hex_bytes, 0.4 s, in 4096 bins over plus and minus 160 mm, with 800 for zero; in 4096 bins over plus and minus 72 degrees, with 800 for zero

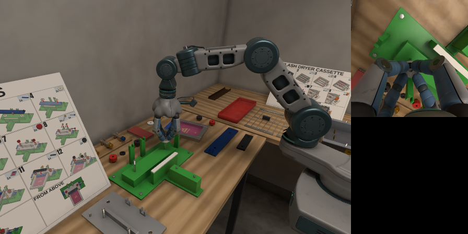R -14 443 739, 0 100 0, -66 0 -76, 16, tips 0 -14 158, 17 0 157, 0 21 158, -18 0 158. Base. Camera 551, 2 44 90, 100 -5 0

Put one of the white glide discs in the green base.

8027FF82F800800800FEB800800800800800800800800800800800800800800800
